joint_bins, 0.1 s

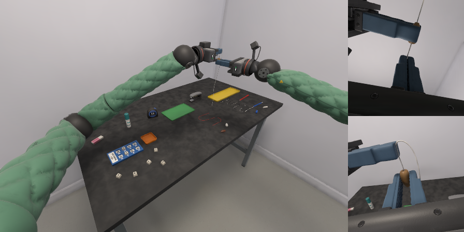R joints 76 56 -65 108 -93 14 -2, 884 -173 1214, 65 76 0, 76 -65 1, 13. L joints 74 22 -57 102 37 -36 36, 878 -160 1263, 64 -77 0, 77 64 0, 1. Torso joints 610. Camera 153 2 1388, 83 5 -56, 6 -100 0

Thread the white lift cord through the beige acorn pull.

128 128 128 128 128 128 128 0 128 129 126 128 126 130 130 8 127
